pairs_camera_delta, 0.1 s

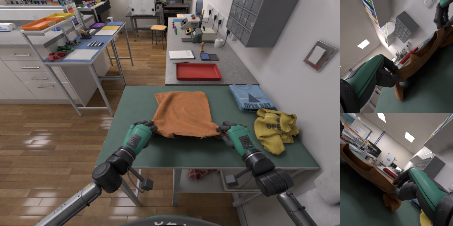R 202 78 539, -17 -1 99, -18 -98 -4, 0, tips 15 45 122, 23 57 126, 5 55 125, -12 50 122, -28 52 109. L -67 77 536, 22 -2 97, -37 92 10, 0, tips 17 -46 121, 20 -60 126, 5 -57 125, -12 -53 121, -28 -55 109. Base. Head 0 45. Camera 1425, 0 -69 -72

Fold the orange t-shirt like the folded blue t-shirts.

R: position x=+7 y=+16 z=-1 rotation rx=-0.1 ry=+0.0 rz=+0.0 thumb thumb_x=+3 thumb_y=+19 thumb_z=-9 index index_x=-4 index_y=-15 index_z=-6 middle middle_x=+0 middle_y=-6 middle_z=-3 ring ring_x=+0 ring_y=+0 ring_z=+0 | L: position x=+7 y=+16 z=-1 rotation rx=+0.4 ry=-1.4 rz=-0.4 thumb thumb_x=+1 thumb_y=-15 thumb_z=-8 index index_x=+0 index_y=+15 index_z=-6 middle middle_x=+0 middle_y=+5 middle_z=-2 ring ring_x=+0 ring_y=+0 ring_z=+0 | base forward=+0 left=+0 turn_left=+0.0 | head pan=+0.0 tilt=-0.1
